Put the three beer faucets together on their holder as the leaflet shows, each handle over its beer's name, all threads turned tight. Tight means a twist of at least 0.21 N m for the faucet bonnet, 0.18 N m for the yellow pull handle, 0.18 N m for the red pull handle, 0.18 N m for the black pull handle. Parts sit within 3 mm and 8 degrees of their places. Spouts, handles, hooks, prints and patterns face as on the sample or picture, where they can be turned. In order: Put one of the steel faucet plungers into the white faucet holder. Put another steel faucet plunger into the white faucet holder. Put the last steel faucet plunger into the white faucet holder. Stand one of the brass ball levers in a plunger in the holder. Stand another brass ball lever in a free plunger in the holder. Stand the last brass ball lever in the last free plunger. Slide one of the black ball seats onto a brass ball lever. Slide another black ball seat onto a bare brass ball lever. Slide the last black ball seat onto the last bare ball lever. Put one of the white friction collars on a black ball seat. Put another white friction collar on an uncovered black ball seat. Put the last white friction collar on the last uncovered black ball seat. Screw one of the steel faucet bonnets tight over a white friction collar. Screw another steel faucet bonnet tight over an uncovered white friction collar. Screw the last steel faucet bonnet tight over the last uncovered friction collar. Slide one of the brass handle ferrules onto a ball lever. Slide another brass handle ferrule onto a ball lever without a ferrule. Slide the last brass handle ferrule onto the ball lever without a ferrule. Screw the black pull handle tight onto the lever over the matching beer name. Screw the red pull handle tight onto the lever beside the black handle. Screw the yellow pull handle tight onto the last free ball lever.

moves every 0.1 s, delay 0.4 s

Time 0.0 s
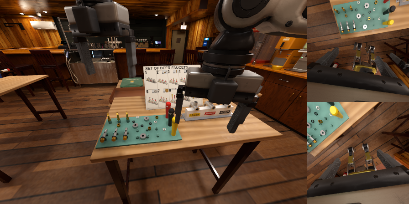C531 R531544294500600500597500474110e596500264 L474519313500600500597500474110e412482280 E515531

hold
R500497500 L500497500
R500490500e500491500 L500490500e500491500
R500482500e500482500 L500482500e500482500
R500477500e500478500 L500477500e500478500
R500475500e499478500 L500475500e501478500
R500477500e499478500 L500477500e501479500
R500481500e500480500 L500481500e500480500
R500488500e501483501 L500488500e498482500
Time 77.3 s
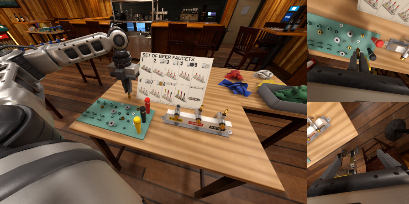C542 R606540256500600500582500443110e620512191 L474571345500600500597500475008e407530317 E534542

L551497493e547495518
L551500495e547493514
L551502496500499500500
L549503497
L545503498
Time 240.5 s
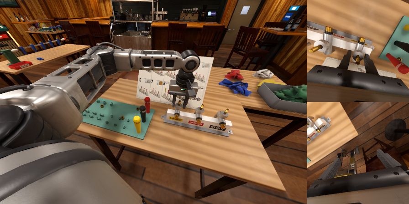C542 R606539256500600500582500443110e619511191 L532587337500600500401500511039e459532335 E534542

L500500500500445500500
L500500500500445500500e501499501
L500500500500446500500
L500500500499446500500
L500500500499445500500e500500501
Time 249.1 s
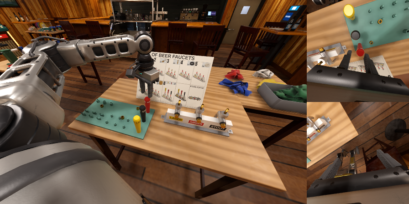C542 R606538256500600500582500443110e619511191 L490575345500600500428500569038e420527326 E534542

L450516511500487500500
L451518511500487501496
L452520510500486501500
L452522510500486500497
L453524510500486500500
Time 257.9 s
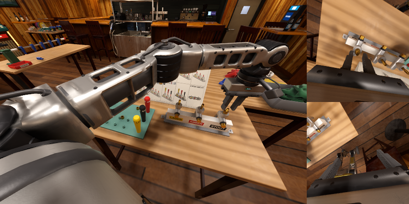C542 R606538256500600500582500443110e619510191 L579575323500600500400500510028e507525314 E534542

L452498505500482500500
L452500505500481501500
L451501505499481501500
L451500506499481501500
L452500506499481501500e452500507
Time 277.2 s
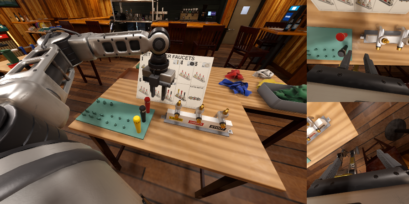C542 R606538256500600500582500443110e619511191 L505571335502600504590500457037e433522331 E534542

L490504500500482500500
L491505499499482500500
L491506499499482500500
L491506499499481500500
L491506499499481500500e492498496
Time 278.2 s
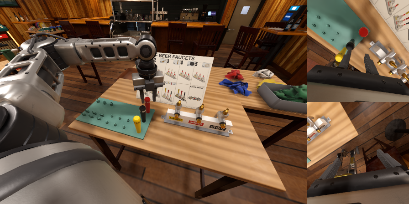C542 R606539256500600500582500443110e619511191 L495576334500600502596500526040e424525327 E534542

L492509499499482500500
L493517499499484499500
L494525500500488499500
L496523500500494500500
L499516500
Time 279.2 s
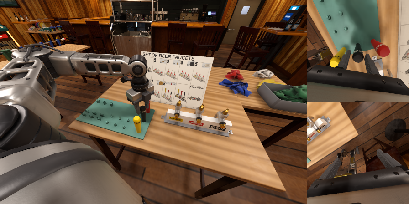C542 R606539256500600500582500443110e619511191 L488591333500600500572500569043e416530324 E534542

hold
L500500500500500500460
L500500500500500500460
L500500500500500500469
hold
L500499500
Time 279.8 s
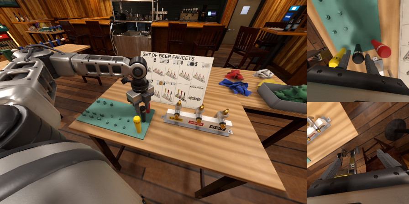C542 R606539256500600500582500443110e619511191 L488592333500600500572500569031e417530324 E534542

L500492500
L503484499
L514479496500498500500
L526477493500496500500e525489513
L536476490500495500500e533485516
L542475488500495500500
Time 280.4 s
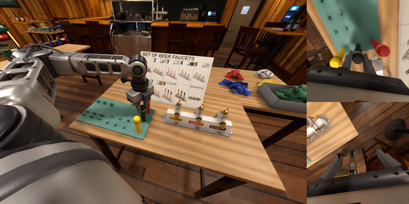C542 R606539256500600500582500443110e619511191 L488589333500600500572500569030e416530324 E534542

L545475488500495500500
L545476488500494500500
L544476487500494500500
L544476487500494499500
L545476489500494499500
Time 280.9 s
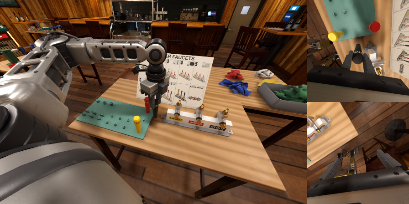C542 R606539256500600500582500443110e619511191 L505576328500600500567500574030e431524330 E534542

L546477491500495500500e547483496
L547479492500495500500e547483492
L548481493501494499500
L549483495501494499500
L549485499500494500500
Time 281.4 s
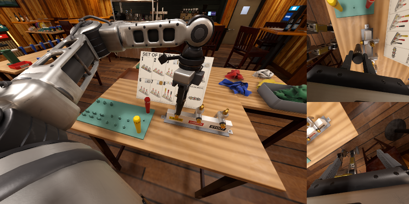C542 R606539256500600500582500443110e619511191 L530563321500600499558501582030e457516334 E534542

L550489503500494500500
L550493507501495499500
L546497508501495499500
L541499509501495499500
L530502507
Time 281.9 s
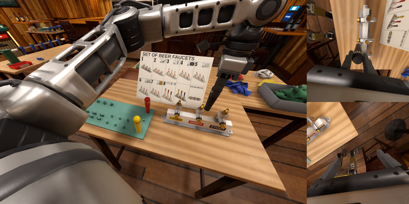C542 R606539256500600500582500443110e619511191 L557553319499600499548501588030e484510327 E534542

L517504505500499500500
L507505504500499500500
L502504502
L500502501
hold
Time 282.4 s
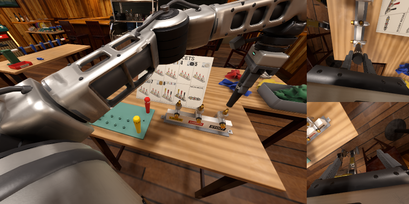C542 R606539256500600500582500443110e619511191 L578552322500600500541500591030e507511311 E534542

hold
L500501500
hold
hold
hold
L500504500
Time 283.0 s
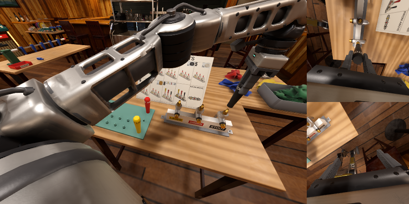C542 R606539256500600500582500443110e619511191 L579554323500600500541500591030e510512309 E534542

L500509499
L500510500
L500508500
L500507500
L500507500
L499506500
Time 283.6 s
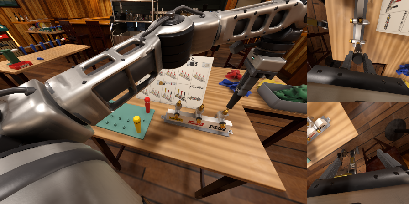C542 R606539256500600500582500443110e619511191 L579556323500600500541500591030e510513309 E534542

L499505500500504500500
L500503500500522500500e500499500
L500502500500541500500
L500502500500550499500
L500502500500552499500
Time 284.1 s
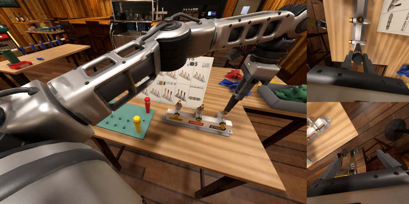C542 R606539256500600500582500443110e619511191 L579560323500600500541500591030e509515311 E534542

L500502500500552500500e498501501
L499502500500552500500
L499502500500552500500
L499502500500552500500
L499502500499552500500e499500501
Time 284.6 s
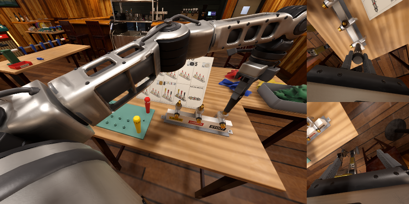C542 R606539256500600500582500443110e619511191 L579560323500600500594500534030e509516311 E534542

L499502500499553500500
L499502500500553500500
L499502500499552500500
L499502501499552500500
L500502500500552500500e500499500
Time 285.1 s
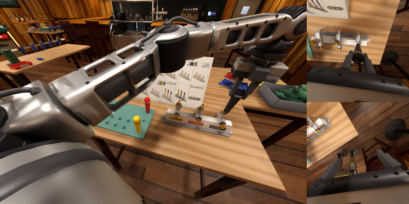C542 R606539256500600500582500443110e619511191 L579561323500600500586500449030e509516311 E534542

L500502501500552501500
L500502501499552501500
L499502501500552500500
L499502500500552500500
L500502501500552501500
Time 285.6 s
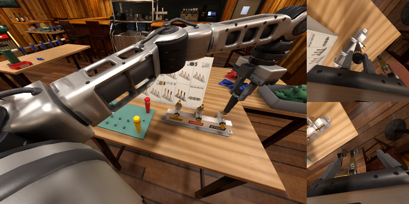C542 R606539256500600500582500443110e619511191 L580561323501600501505501400030e509517312 E534542

L500502501500552501500e501500498
L500502500500552501500
L500502500500552501500
L500502500500552500500
L500502500500552500500e500499500
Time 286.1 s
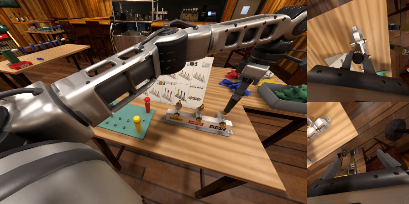C542 R606539256500600500582500443110e619511191 L580561323501600500420500440030e509518312 E534542

L500502500501552501500
L500502500501553500500
L500502500500553500500
L500502500501549500500
L500502500501530500500
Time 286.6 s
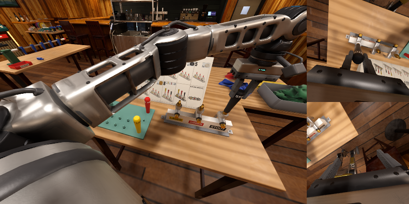C542 R606539256500600500582500443110e619511191 L580561323501600499405501533030e509518312 E534542

L500501500500511500500
hold
hold
L500502500501500500510
hold
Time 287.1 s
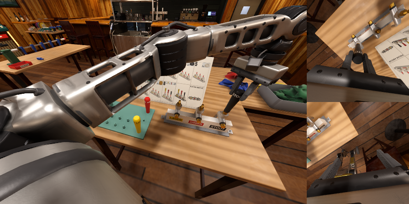C542 R606538256500600500582500443110e619511191 L579561323500600499463501593030e509518312 E534542

hold
hold
L500499500500496500500
L500499500500478500500e501495499
L500500500500459500500
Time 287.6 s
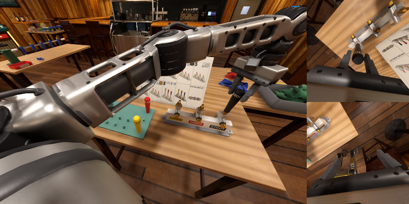C542 R606538256500600500582500443110e619511191 L579561323500600500464500593040e509519312 E534542

L500500500500451500500
L500500500500449500500
L500500500500448500500
L500500500500449500500e499498500
L500500500500449500500
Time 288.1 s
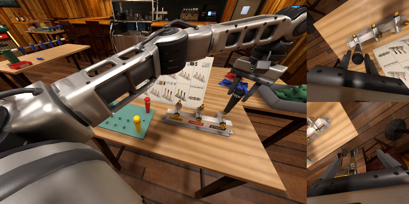C542 R606538256500600500582500443110e619511191 L579561323500600500436500577040e509518312 E534542

L500499500500448500500
L500500500500448500500
L500500500500449500500e498498500
L500500500500449500500
L500499500500449500500
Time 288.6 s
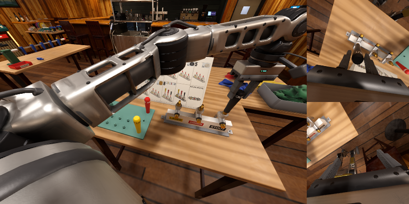C542 R606539256500600500582500443110e619511191 L579561323500600500400500490040e509518312 E534542

L500500500500449500500
L500500500500449500500e498498500
L500500500500449500500
L500499500500448500500
L500500500500448500500e500497499
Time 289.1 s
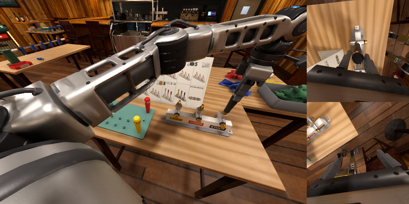C542 R606539256500600500582500443110e619511191 L579561323500600500452500412040e509518312 E534542

L500500500500449500500
L500500500500449500500
L500500500500449500500
L500500500500449500500
L500500500500449500500e499495499
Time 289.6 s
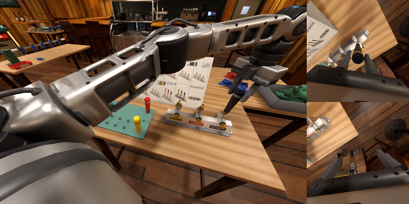C542 R606539256500600500582500443110e619511191 L579561323500600500546500411040e509516311 E534542

L500500500500448500500
L500499500500448499500
L500500500500449499500
L500500501500453500500
L500500500500470500500
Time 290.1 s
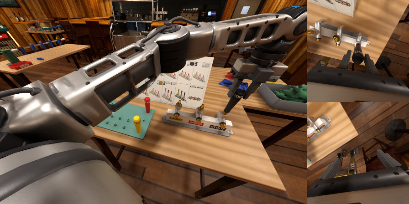C542 R606538256500600500582500443110e619511191 L579561323500600500599500488040e509516311 E534542

hold
hold
L500500500500500500460
hold
hold
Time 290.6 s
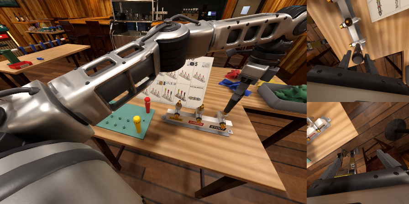C542 R606539256500600500582500443110e619511191 L579561323500600500575500567040e509516311 E534542

hold
L500500500500504500500
L500500500500522500500
L500500500500541500500e500499500
L500500500500550500500
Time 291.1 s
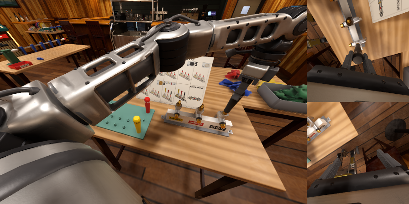C542 R606539256500600500582500443110e619511191 L579561323500600500574500567030e509516311 E534542

L500500500500552500500
L500500500500552500500
L500500500500552500500e500498499
L499500500500552500500
L499500500500552500500
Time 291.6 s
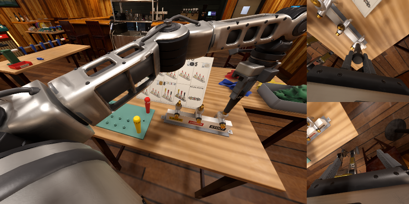C542 R606539256500600500582500443110e619511191 L579561323500600500598500521029e509516311 E534542

L499500500500552500500
L499500500500551500500
L499500500500551500500
L499500500500552500500e501498500
L499500500500552500500
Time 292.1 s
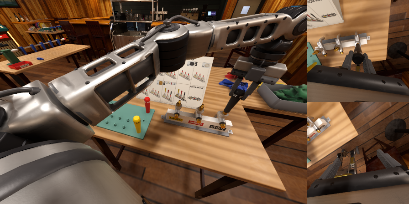C542 R606539256500600500582500443110e619511191 L579561323500600500572500430029e509516311 E534542

L499500500500552500500
L499500500500552500500
L499500500500551500500
L499500501500551500500
L499500501500552500500e500498500
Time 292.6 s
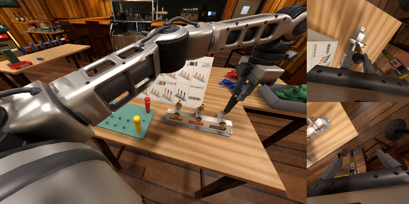C542 R606539256500600500582500443110e619511191 L579561323500600500482500402029e509517311 E534542

L499500501500552500500
L499500501500552500500
L499500501500552500500
L500500501500552500500
L500500501500551500500e500498499
